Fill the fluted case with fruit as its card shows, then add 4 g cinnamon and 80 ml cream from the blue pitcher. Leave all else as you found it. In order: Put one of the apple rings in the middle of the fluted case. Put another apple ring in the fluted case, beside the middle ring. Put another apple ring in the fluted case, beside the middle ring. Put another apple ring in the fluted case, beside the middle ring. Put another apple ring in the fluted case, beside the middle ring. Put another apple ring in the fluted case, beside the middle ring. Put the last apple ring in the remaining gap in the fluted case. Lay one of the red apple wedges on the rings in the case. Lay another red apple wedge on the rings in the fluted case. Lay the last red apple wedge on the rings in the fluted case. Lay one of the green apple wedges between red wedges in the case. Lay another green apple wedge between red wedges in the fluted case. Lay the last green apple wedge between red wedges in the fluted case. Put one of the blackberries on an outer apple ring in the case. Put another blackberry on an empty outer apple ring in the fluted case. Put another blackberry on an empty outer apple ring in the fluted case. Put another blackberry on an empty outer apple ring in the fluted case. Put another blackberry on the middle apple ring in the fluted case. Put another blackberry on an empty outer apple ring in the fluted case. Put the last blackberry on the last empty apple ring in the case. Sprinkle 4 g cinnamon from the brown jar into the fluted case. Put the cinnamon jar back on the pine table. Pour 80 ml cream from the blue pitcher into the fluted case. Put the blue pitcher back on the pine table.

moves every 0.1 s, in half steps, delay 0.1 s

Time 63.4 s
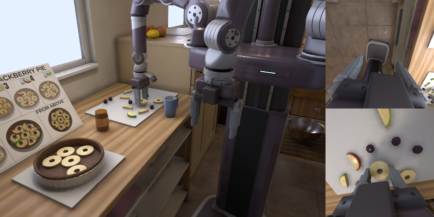C525 R474616526500600501549499587055e482491519 L533576381501600500419500559094e564457392

R487434433500490500500
R484452410500488500500
R480474397499488502500
R479492392497486501500
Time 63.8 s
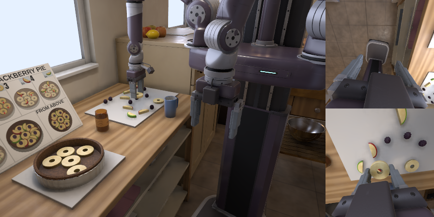C525 R470603509499600502542499591055e480477502 L533576380501600500419500559094e564457392

R477500391497486501500
R477502391497486501500
R477500391497488501500
R479500392497488501500
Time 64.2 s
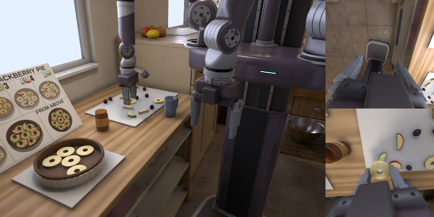C525 R464603486500600501533499595055e475477483 L533576380501600500419500559094e564457392

R480502390499486502500
R479502392499486502500
R479500392497486501500
R480500393497486501500
